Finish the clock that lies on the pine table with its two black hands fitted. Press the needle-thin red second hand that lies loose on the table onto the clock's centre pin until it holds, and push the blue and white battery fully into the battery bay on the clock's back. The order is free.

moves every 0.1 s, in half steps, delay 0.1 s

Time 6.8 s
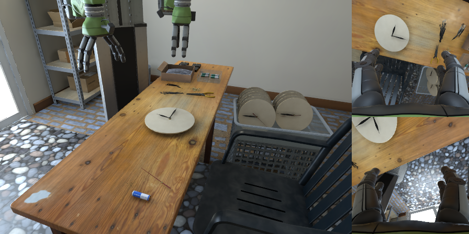C531 R436562446501600499434500425126t518426647i518574647m482574647r482426647e399523510 L505555472498600499510502599126t518574647i518426647m482426647r482574647e492519544

R499500502 L499500502
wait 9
L502498501
L504500501500502497500
L509504502501508496500
L513508503501512493500
L520510504502516488500
L527512505503522484500
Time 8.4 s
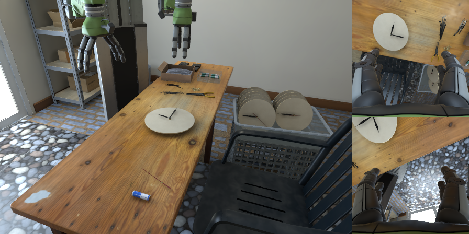C531 R436562446501600499434500425126t518426647i518574647m482574647r482426647e399523510 L507557472502600499516501599126t518574647i518426647m482426647r482574647e492520544

L535514505504528483500
L539514504505532478500
L544516503508538475500
L550516500509544474500e499500507
L554514498512548471500e498498509
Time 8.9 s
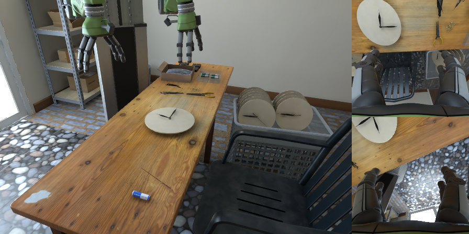C531 R436562446501600499434500425126t518426647i518574647m482574647r482426647e399523510 L518561473521598501544490589126t518574647i518426647m482426647r482574647e491521545

L557512498514552467500e498502509
L559510495518558466500e498506509
L560508488521562463500e498506509
L559504482525566461500e499504510
L556502477529570459500e498504512
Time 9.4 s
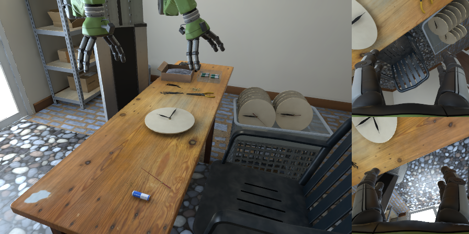C531 R436562446501600499434500425126t518426647i518574647m482574647r482426647e399523510 L535563471549587498574460553126t518574647i518426647m482426647r482574647e491521547

L553498471532574456500e498506514
L545496465537578453500e497506516
L536494457541582451500e497506516
L525494448544584448500e497504516
Re500502500 L512494442546586445500e499504517
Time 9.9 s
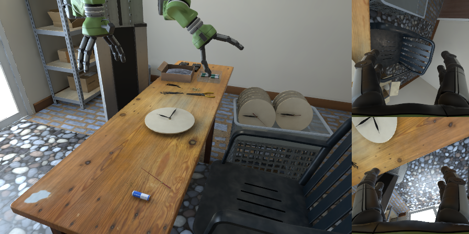C531 R436562446501600499434500425126t518426647i518574647m482574647r482426647e399523510 L548562460573565480562424480126t518574647i518426647m482426647r482574647e491522550

L497498438550586440500e499506517
L481502435551588436500e499506517
L463506432551590433500
L444512433549590432500
L431514432542588434500
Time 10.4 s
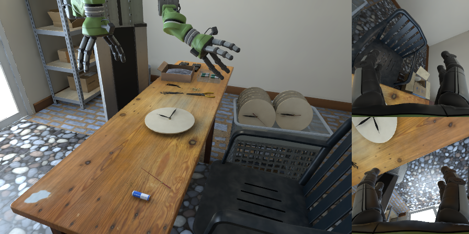C531 R436562446501600499434500425126t518426647i518574647m482574647r482426647e399523510 L544562442572540444477437426126t518574647i518426647m482426647r482574647e490524553

L425506434529582441500
L425492434513574451500
L427476434497566463500
L432460438485560477500
L431452445483558486500
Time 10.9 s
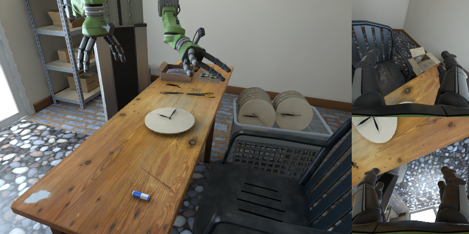C531 R436562446501600499434500425126t518426647i518574647m482574647r482426647e399523510 L524560423538523410414473457126t518574647i518426647m482426647r482574647e490525553

L429452457483556486500
Re500502500 L429450467484556484500e501496480
L430450478484558482500
L432446490485558477500
L438442500483556470500
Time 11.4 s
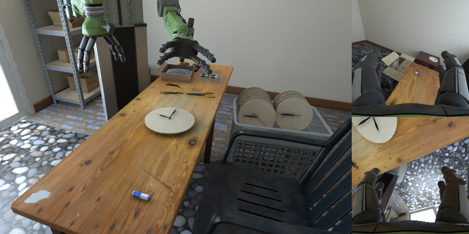C531 R436562446501600499434500425126t518426647i518574647m482574647r482426647e399523510 L504547413491507401401486508126t518574647i518426647m482426647r482574647e491524548

L443438509480554465500
L449434517477552462500
L457436527474550460500
L465444536473548457500
L473452542473546454500
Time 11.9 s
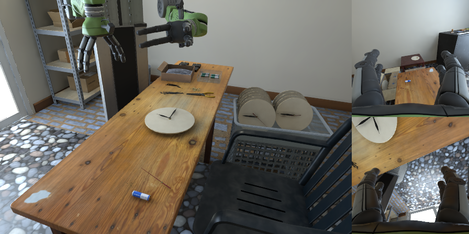C531 R436562446501600499434500425126t518426647i518574647m482574647r482426647e399523510 L488530419445500417420529553126t518574647i518426647m482426647r482574647e493524542

L482462547473542451500
L490474552476540451500
L499484554479540451500
L508494553479538451500
L515500551480534452500
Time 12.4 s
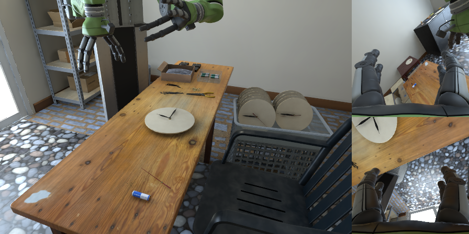C531 R436562446501600499434500425126t518426647i518574647m482574647r482426647e399523510 L485525431423513437459565564126t518574647i518426647m482426647r482574647e496522537

L523506550483532452500
L530512548484530453500
L535514545486528454500
L541516542487526456500
L546518538489524457500
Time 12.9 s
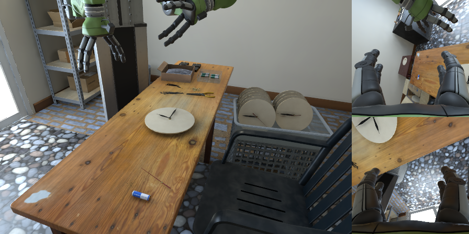C531 R436562446501600499434500425126t518426647i518574647m482574647r482426647e399523510 L493529444420539455508582557126t518574647i518426647m482426647r482574647e500519534

L546516536491522458500
L548514533492518462500
L548512530493516465500
L546512526496516468500
L542510522496514471500
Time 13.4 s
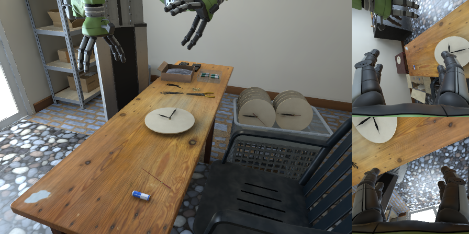C531 R436562446501600499434500425126t518426647i518574647m482574647r482426647e399523510 L506534453430562464545577545126t518574647i518426647m482426647r482574647e503516532

L539508519498510475500
L534506518498508477500
L528504516498508480500e505500497
L524502512499506486500
L518500507499504489500
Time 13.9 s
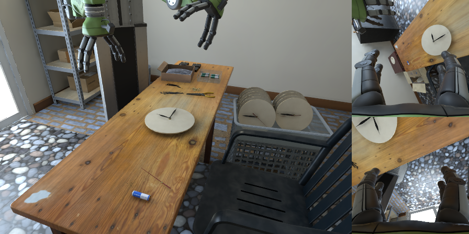C531 R436562446501600499434500425126t518426647i518574647m482574647r482426647e399523509 L516537457441574468564567538126t518574647i518426647m482426647r482574647e504514532

L510500506
L503500505500502497500
hold
hold
hold
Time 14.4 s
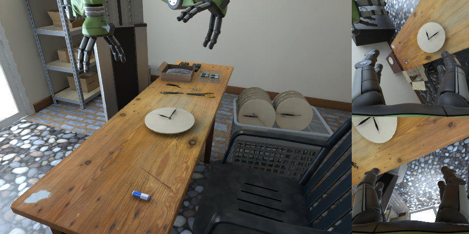C531 R436562446501600499434500425126t518426647i518574647m482574647r482426647e399523509 L518537458443576469567564537126t518574647i518426647m482426647r482574647e505514532

hold
hold
L497498503
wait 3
R512484473492526494500t500505500i500495500m500495500r500505500 L499512502t500494500i500506500m500506500r500494500
R524472447486552488500t500511500i500489500m500489500r500511500e517508470 L499524502498500499500t500489500i500511500m500511500r500489500
R530466433484562484500t500511500i500489500m500489500r500511500e521504465 L499520502t500489500i500512500m500512500r500488500
R530468433484562484500t500510499i500489499m500489499r500511499 Lt500491500i500511500m500511500r500489500
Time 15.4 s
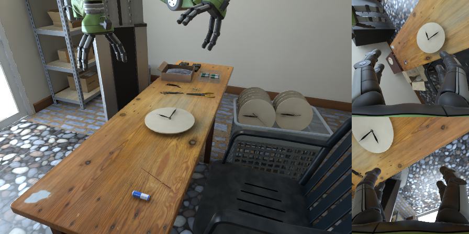C531 R441557437507599491415501447112t518436647i518564647m482564647r482436647e402524504 L518541458444577469567564537112t518564647i518436647m482436647r482564647e504517532

R530466433485562480500t500507500i500489500m500489500r500511500 Lt500493500i500511500m500511500r500489500
R528468435487562478500t500505500i500489500m500489500r500511500 Lt500494500i500511500m500511500r500489500
R525468435486562476500t500505500i500488500m500488500r500512500 Lt500495500i500511500m500511500r500489500
R528468435488560474500t500506500i500489499m500489499r500511499 Lt500494500i500511500m500511500r500489500
R528468435489560473500t500508500i500489494m500489494r500511494 Lt500493500i500511500m500511500r500489500
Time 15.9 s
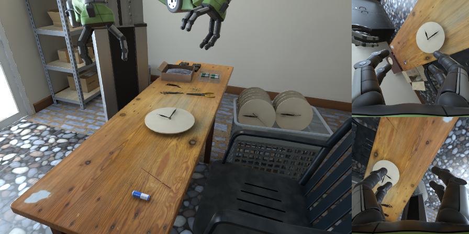C531 R449549418516595473401516500085t518446647i518547647m482547647r482453647e408530492 L518541458444577469567564537086t518554647i518452647m482452647r482548647e504517532

R528468435490558471500t500508500i500488488m500488488r500512488 Lt500492500i500511500m500511500r500489500
R528468435493558468500t500509498i500488485m500488485r500513485 Lt500491500i500512500m500512500r500488500
R528470435494558466500t500509494i500489489m500489489r500511489 Lt500491500i500512500m500512500r500488500
R531476432497560472500t500509492i500489495m500489495r500510495 Lt500491500i500512500m500512500r500488500
R533484429505560478500t500510489i500490499m500490499r500510499 Lt500490500i500507500m500507500r500493500
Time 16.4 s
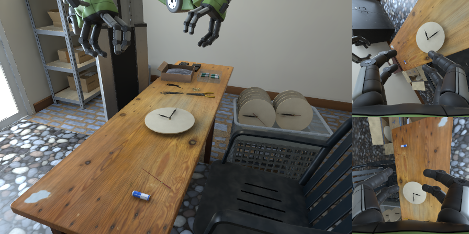C531 R456542401522589459419540544056t518459643i518530631m482530631r482470631e415533479 L518541458444577469567564537059t518542647i518467647m482467647r482533647e504517532

R537492427513560482500t500511489i500495500m500495500r500505500 Lt500488500i500506500m500506500r500494500
R537496427518562484500t500510493i500495500m500495500r500505500 Lt500488500i500504500m500504500r500496500
R539498428519562487500t500508496 Lt500498499i500504499m500504499r500496499
R539498428516564487500t500507499 Lt500495498i500511497m500511497r500489497
R537500427515564489500t500503499i500499499m500499499r500501499 Lt500496500i500501500m500501500r500499500
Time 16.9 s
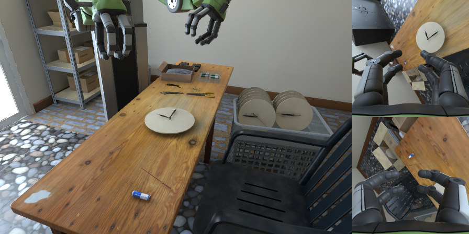C531 R466541381512592462462540584031t518474631i518521631m482521631r482479631e428523460 L518541458444577469567564537037t518529647i518476647m482476647r482524646e504517532

R537498427515564489500t500504498i500495497m500495497r500505497 Lt500493499i500506499m500506499r500494499
R537498427512564489500t500503500i500499500m500499500r500501500 Lt500500501i500496501m500496501r500504501
R536500429509562492500t500502499i500496499m500496499r500504499 Lt500499501
R532500440506554492500t500501501i500502501m500502501r500498501 Lt500500501
R524500455505544494500i500502501m500502501r500498501
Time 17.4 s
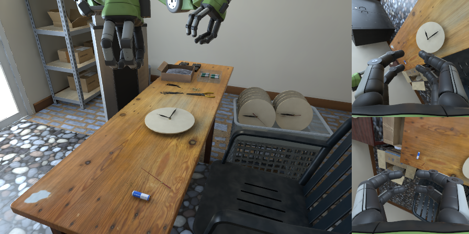C531 R476541361500595470519530594023t518479630i518518630m482518630r482482630e439506442 L518541458444577469567564537031t518525647i518478646m482478646r482522646e504517532

R511500478503524497500
R501498496
R499500504498500499500
hold
R497500503
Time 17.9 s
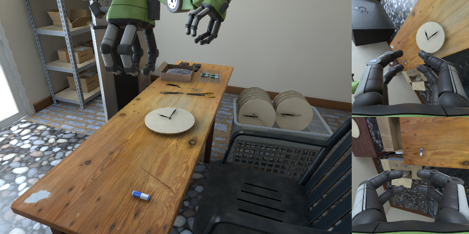C531 R479541357498596472533528590025t518479631i518520631m482520631r482480631e441501439 L518541458444577469567564537031t518524647i518477646m482477646r482523646e504517532

hold
R497504503 L499504502
R497512503e500506500 L499512502e503514497
R497522503e501518498 L499522502e504524495
R499532502e501530498 L499530502e503534497
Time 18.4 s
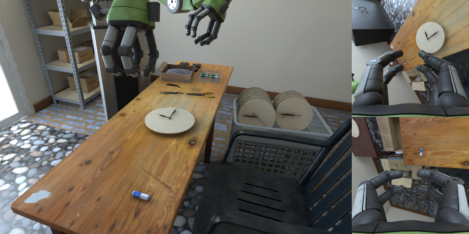C531 R478543357498596472533528590025t518479631i518520631m482520631r482480631e441503439 L518543458444577469567564537031t518524647i518477646m482477646r482523646e504520532

R499538502e501538498 L499538502e503540497
R499546502e501542498 L499546502e503546497
R497554503e500546500 L499554502e501554498
R497550503e501546498 L499550502e503550497
R497544503e501544498 L499546502e503546497
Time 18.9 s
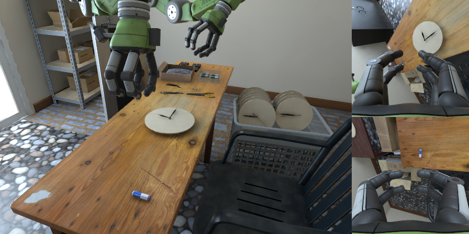C531 R478557357498596472533528590025t518479631i518520631m482520631r482480631e441515439 L518556458444576469567564537031t518524647i518477646m482477646r482523646e504532532

R499540502e503540497 L497542503e503544497
R499542502e501540498 L497542503e503544497
R499542502e501540498 L499542502e503544497
R497542503e501542498 L499544502e503544497
R497540503e501542498 L499542502e503544497
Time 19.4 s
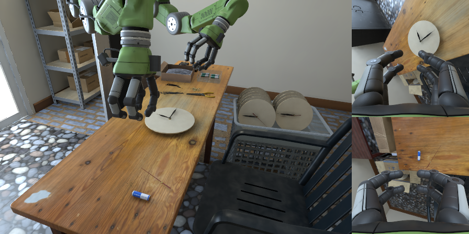C531 R478567357498596471533528590025t518479631i518520631m482520631r482480631e441527439 L518567458444577469567564537031t518524647i518477646m482477646r482523646e504544532

R499540502e501542498 L499542502e503544497
R499542502e501542498 L499542502e503544497
R499544502e501542498 L499544502e503546497
R497544503e501542498 L499544502e503546497
R497542503e501542498 L499542502e503544497
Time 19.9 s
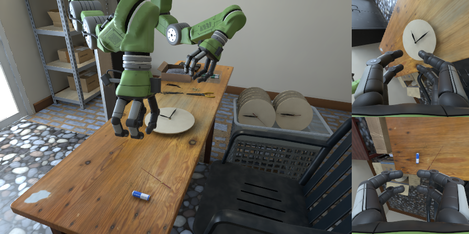C531 R478579357498596471533528590025t518479631i518520631m482520631r482480631e441539439 L518579458444577469567564537031t518524647i518477646m482477646r482523646e504556532

R499542502e501542498 L499540502e501544498
R499540502e503542497 L497540503e503544497
R499544502e501544498 L497546503e501546498
R497544503e501542498 L499544502e503546497
R497540503e501540498 L499540502e503542497
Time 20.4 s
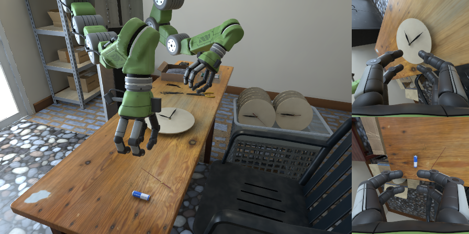C531 R478591357498596471533528590025t518479631i518520631m482520631r482480631e441551439 L518591458444577469567564537031t518524647i518477646m482477646r482523646e504568532

R499538502e501540498 L499540502e503540497
R499540502e501540498 L499542502e503542497
R499538502e501538498 L499536502e503540497
R499528502e503534497 L499528502e503534497
R497518503e503524497 L499520502e503524497
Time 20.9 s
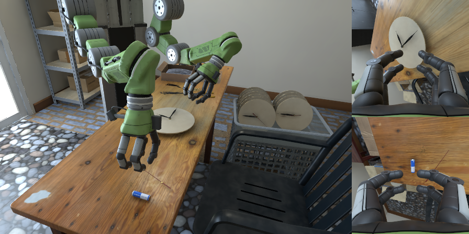C531 R478602357498596471533528590025t518479631i518520631m482520631r482480631e441561439 L518601458444577469567564537031t518524647i518477646m482477646r482523646e504578532

R497508503
hold
hold
hold
hold
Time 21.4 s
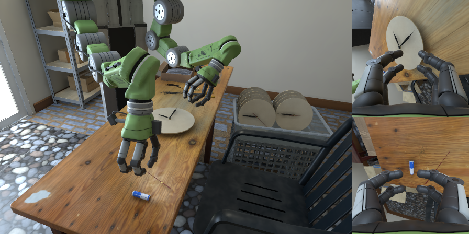C531 R478603357498596471533528590025t518479631i518520631m482520631r482480631e441563439 L518603458444577469567564537031t518524647i518477646m482477646r482523646e504579532

R500510500502500501500 L498520499
R501518498503500503500 L497540497
R501522498503500503500 L497550495
R501522498503500503500 L497548495
R501522498503500503500 L494542495
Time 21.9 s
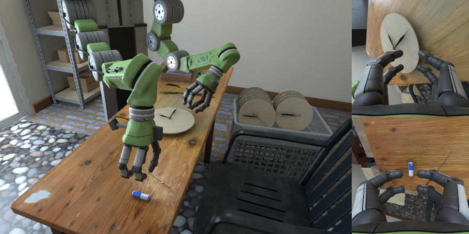C531 R479608356496596474533526591025t518479631i518520631m482520631r482480631e442561438 L517612457443576469567564537031t518524647i518477646m482477646r482523646e504586532

R498520499 L490532494501500498500
R499512502502500501500 L481520492
L475506489500500500500
R499498502 L475502489t500502500
L478502489
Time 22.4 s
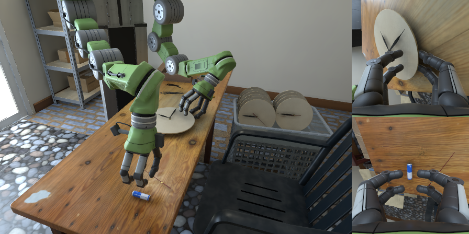C531 R479611356494597475532525591025t518479631i518520631m482520631r482480631e443560437 L513617454444577470568564537029t518522646i518477646m482477646r482523646e502590532

L485502493
Lt500503501r500502501
hold
Lt500504501
hold
Lt500504501r500503501
hold
Lt500504502
Lt500505502
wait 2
R497518495502500501500 Lt500496500i500504500m500504500r500496500
